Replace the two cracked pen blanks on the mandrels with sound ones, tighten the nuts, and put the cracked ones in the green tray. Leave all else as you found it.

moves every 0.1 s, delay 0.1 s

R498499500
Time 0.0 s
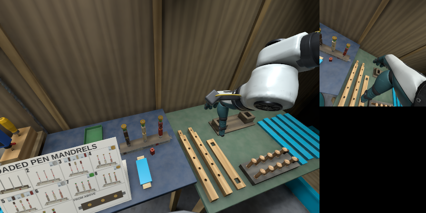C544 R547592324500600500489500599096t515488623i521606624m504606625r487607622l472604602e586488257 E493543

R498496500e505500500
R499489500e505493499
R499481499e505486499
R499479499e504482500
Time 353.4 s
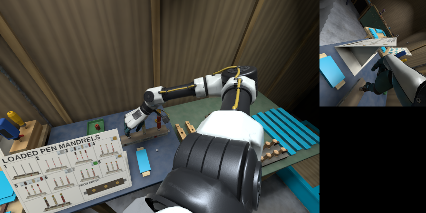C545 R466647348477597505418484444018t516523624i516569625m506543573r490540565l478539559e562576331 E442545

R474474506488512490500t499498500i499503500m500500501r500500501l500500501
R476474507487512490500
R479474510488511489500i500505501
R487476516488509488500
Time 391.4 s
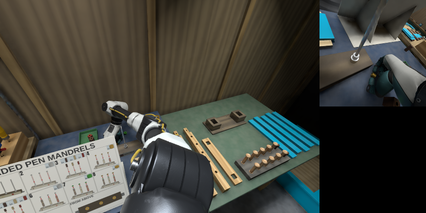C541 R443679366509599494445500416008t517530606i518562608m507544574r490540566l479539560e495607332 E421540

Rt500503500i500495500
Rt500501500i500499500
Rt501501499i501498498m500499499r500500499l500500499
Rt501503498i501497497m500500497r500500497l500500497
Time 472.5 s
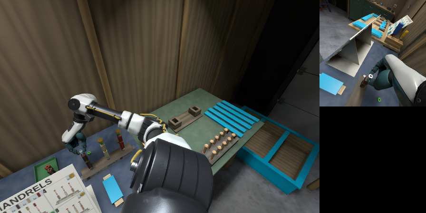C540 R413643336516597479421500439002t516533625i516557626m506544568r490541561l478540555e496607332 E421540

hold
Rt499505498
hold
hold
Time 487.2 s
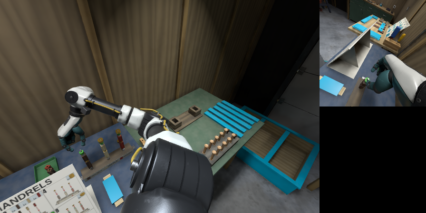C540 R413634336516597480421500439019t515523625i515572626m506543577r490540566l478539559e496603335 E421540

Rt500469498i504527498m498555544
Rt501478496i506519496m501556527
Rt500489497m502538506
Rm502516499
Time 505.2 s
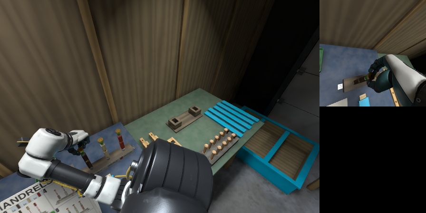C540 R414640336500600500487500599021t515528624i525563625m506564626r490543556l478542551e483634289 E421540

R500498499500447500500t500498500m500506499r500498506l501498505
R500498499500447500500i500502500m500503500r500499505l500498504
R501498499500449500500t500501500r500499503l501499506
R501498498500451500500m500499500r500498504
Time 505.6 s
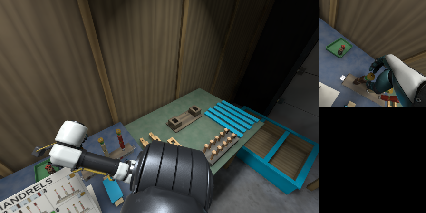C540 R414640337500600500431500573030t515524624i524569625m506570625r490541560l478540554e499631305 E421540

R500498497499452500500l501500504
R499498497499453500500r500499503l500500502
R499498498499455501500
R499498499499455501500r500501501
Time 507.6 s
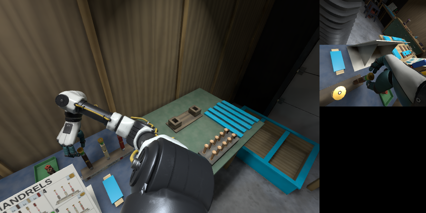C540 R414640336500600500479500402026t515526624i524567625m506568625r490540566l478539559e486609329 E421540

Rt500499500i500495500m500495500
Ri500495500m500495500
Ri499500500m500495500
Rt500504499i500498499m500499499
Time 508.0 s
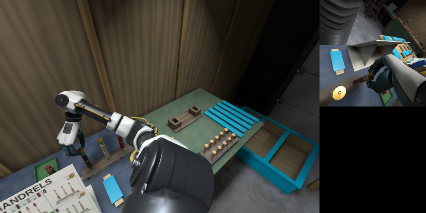C540 R414640336500600500479500402020t515526624i524561626m507561626r490540566l478539559e485609329 E421540

Rt501510498i499496498m500497498r500500498l500500498
Rt501512498i500495499m499496498r500500497l501500497
Rt501510498i499495499r500500497
R501499499500510500500m500495498r500500497l501501498
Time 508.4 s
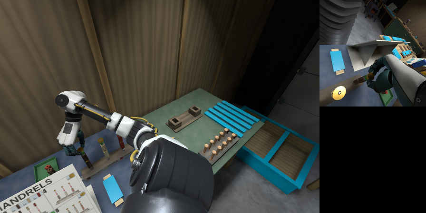C540 R414640336500600500479500402017t515529624i524561626m506560625r490540563l479539557e485609329 E421540

R501499499500530500500i499494498r500500497l501500498
R501499499500546500500t501510498r500500497l500500498
R502499499500552500500t501511497i499493498r500500497l500500498
R502499499500551501500t502513496m499494497l500500498
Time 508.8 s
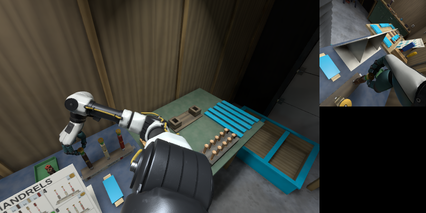C540 R414640336501600500440501420017t514529624i524561625m507560625r490540560l479540555e497606334 E421540

R501499499500548501500t503513497m499493497r500501498l500501498
R500499498500544501500t504512497i498492497r500501498l500501498
R500499498500543500500i498491497m500492497
R500499498500544500500r499501499l500501499
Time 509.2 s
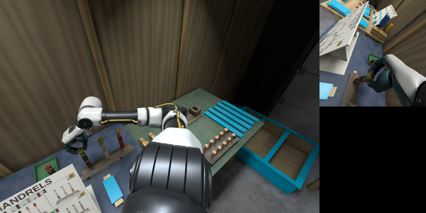C540 R414640336500600500404500471016t514530624i524561625m506561625r490541557l479541552e515597339 E421540

R500499498500546500500
R500499498501546501500
R500499498501546500500r500502499
R500499498501547500500
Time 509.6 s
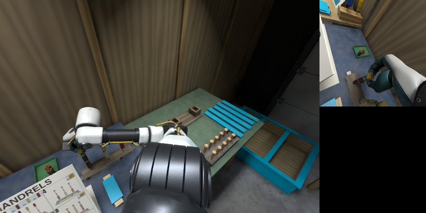C540 R414640336499600500405499532016t514530624i524561625m506561625r490542557l478542551e515611329 E421540

R500499498500549499500
R500499498500551499500
R500499498500553499500
R500499497500555499500
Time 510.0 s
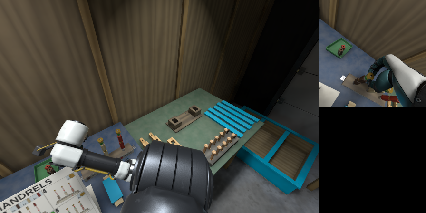C540 R414640337499600499445500583016t514529624i524561625m506560625r490543556l478542551e497632302 E421540

R500499497500557499500
R499499497501547499500
R499498497501527499500
hold
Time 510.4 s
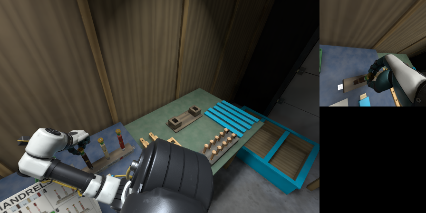C540 R414640336499600500511500599016t514529624i524561625m506561625r490543556l478542551e475632285 E421540

hold
R500499498500494499500t503510498i499493498m500495498
R499499498500486499500t501504499i500497499m500498499
R499499498500471500500t500499500i500501500m500501500
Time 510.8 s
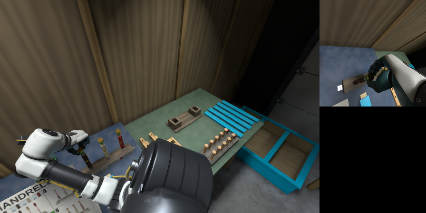C540 R414640336500600501508499600017t515529624i524561625m506561625r490543556l478542551e475632285 E421540

R500499498499456500500t499497500i500503500m500503500
R500499498500447500500t500495500i500505500m500505500
R500498499500447500500
R500498499500449501500t500499500
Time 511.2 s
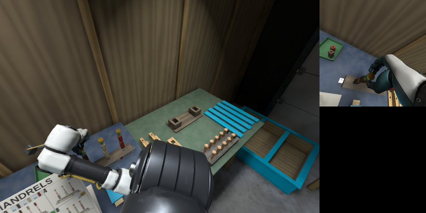C540 R414641337500600500451500587025t514525624i524566626m506565625r490543556l478542551e489634294 E421540

R500498498500451500500i500502500m500503500r500498503l501498502
R501499497500453500500t501501500m500502500r500497504l500499503
R500498497499453500500r500499505l500498506
R500498498499454500500r500499503
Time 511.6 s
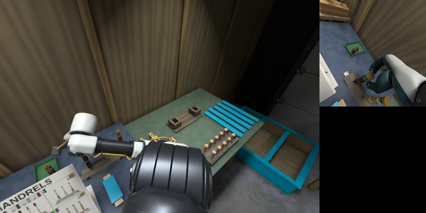C540 R414641336501600501407500538028t514525624i524568626m506568625r490541559l478540554e509622318 E421540

R499498499499455501500r500500502l500500503
R499498500499456501500r500500502l501500502
R498498500499457500500r500500502
R498498501499457500500r500500502
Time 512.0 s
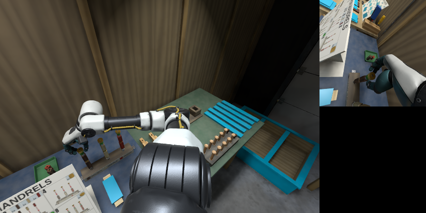C540 R414640336501600501405501470028t515525624i524568626m506568625r490541563l479539559e515597339 E421540

R498499500499455500500r500500502l500500501
R499498500500452500500r500500502
R499498498500449500500
R499498498500448500500r500500501
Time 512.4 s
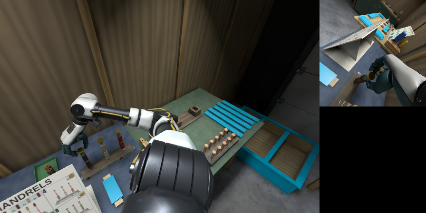C540 R414640336500600501435501424028t515525624i524568626m506568625r490540565l478539559e505602336 E421540

R499498498499455500500
R500498498500474499500
hold
R502498500501499499500
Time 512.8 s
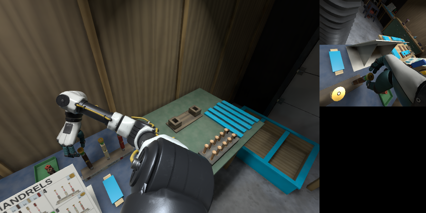C540 R414640336500600500479500402028t515525624i524568626m506568625r490540566l478539559e486609329 E421540

hold
hold
R500499498t500504500i500494500m500495500
Rt500505500
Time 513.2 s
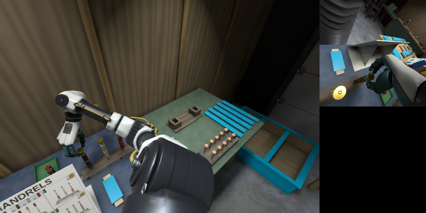C540 R414640336500600500479500402028t515525624i524568626m506568625r490540566l478539559e485609329 E421540

Ri500494500m500495500
Rt500499500i500494500m500495500
Ri500494500m500495500
Rt500502499i500498499m500499499
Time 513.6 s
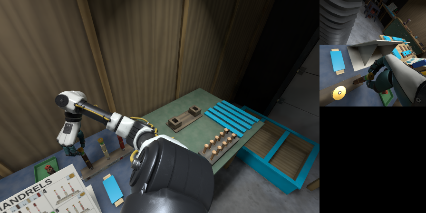C540 R414640336500600500479500402020t515526625i524561626m506562626r490540566l478539559e485609329 E421540

Rt501509498i499498498m500498498r500500499
Rt501515497i499496498m500496498r500500497l501500497
R501498499500502500500t501517496i498493498m500494498
R501499499500519500500t501515496r500500497
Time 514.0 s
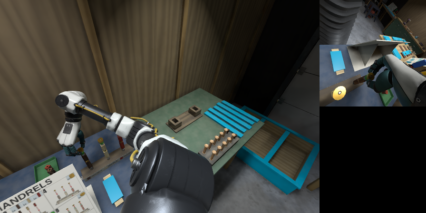C540 R414640336500600500479500402017t515529624i524561625m507561625r490540564l479539558e485609329 E421540

R501499499500539500500i498492497m499493497r500500497l501500498
R501499499500551501500l501500498
R501499500500552501500r500500497l500500498
R501499500500549500500l500500498
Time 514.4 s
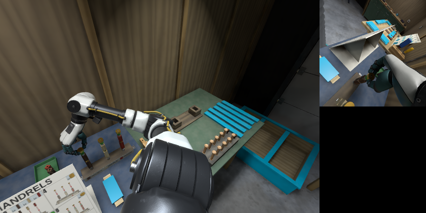C540 R414640336500600500427500431016t514530624i523560625m506562625r490540560l479539555e506602337 E421540

R500499499500546500500i499492498m500492497r500501497l500500498
R500499498500544501500
R500499498500544501500t502513497l500501498
R500499498500544500500r499501498
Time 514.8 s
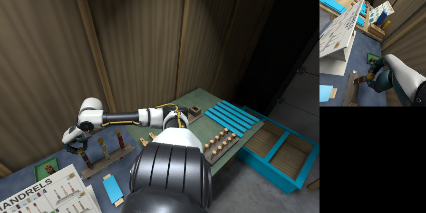C540 R414640336500600500401500486016t514530624i524560626m506562625r490541558l479540552e517598338 E421540

R500499499501546500500
R500499499501547500500
R500499499501548500500t503513496r500502499l500501499
R500499499500548499500
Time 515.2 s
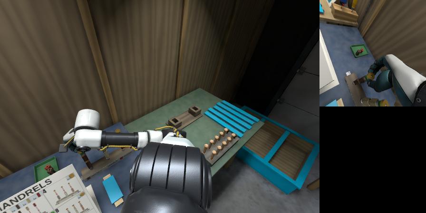C540 R414640336499600500408499539017t514530624i524560626m506562625r490542556l478540551e514615326 E421540

R500499499500549499500
R500499499500552499500
R501499498501554499500
R501499498501556499500
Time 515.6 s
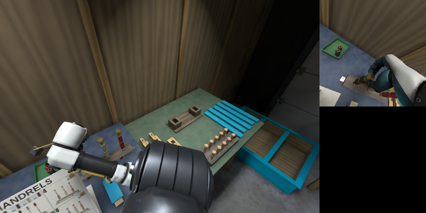C540 R414640337499600499453500588016t514529624i524560626m506562625r490543555l478541551e494633299 E421540

R500499497500555498500
R500498497500538499500
hold
hold
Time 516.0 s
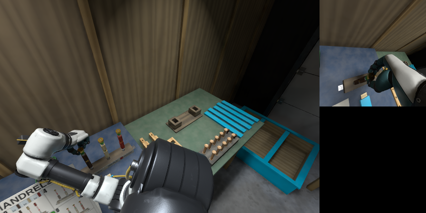C540 R414640336499600500512500599016t514530624i524560626m506562625r490543555l478541551e475632285 E421540

hold
R501499498500495499500t502507498i499496498m500495498
R500499498500486499500t500501500i500499500m500499500
R501499498500470499500t500498500i500502500m500502500
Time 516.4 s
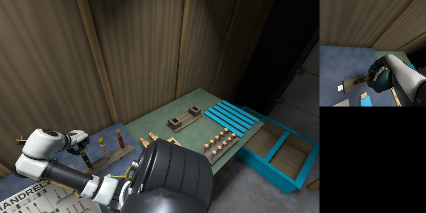C540 R414641336500600500508500600017t515529624i524561625m507562625r490543555l478541551e475633285 E421540

R501499498500456500500t499496500i500504500m500504500
R501499499500448500500t499495500i500508500m500506500r500499502l500499501
R501498499500446500500t500496500i499507499r500498504l500499503
R501498499500448500500t501500500i500504500m500502500r500497505l501498506
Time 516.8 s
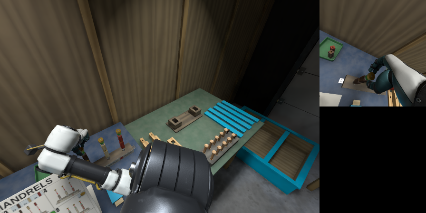C540 R414641337500600500451500587028t514525624i524567626m507568626r490543557l478541551e489634293 E421540

R500498498500450501500i499500500r500499506
R500498498499451500500t500501500i500499500
R500498497499452500500r500501503l500500502
R499498498499453500500r500500502l500500502
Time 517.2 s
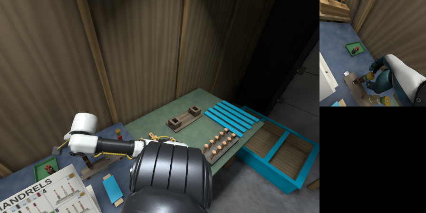C540 R414641336501600501407500537029t515525624i523569625m507569626r490541563l479539557e510622319 E421540

R499498498499455501500r500500502
R499498499499456501500l500500502
R499498500499456500500r500499501
R498498501499457500500r500499501
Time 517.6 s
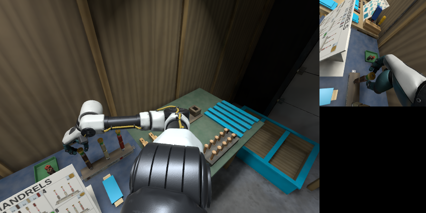C540 R414641335501600501403501476028t515525624i524568625m507569626r490541565l478539559e517599338 E421540

R498498500499455500500
R499498499500452500500
R499498498500448500500
R499498498500447500500
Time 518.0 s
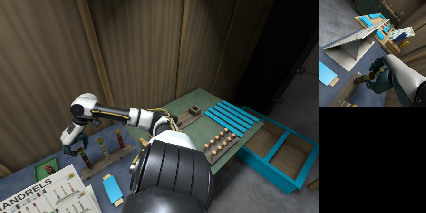C540 R414641336500600501436501423028t515525624i524569625m507569626r490540566l478539560e505603336 E421540

R499498498499456500500
R500498498500476499500
hold
hold
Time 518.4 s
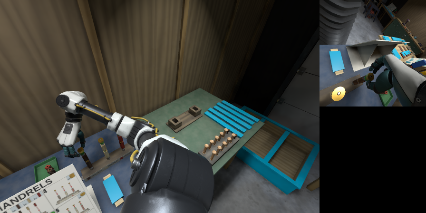C540 R414641336500600500479500402028t515525624i524569625m507569626r490540566l478539560e487609329 E421540

hold
hold
hold
Rt500504500i500495500m500494499
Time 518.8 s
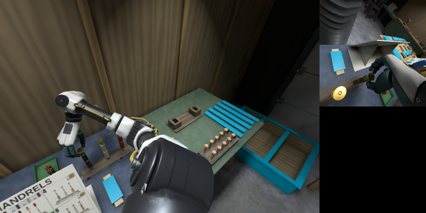C540 R414641336500600500479500402028t515525624i524569625m507569626r490540566l478539560e485609329 E421540

R500498499
Rt500504500i500495500m500494500
Rt500499500i500495500m500496500
Ri500495500m499500500
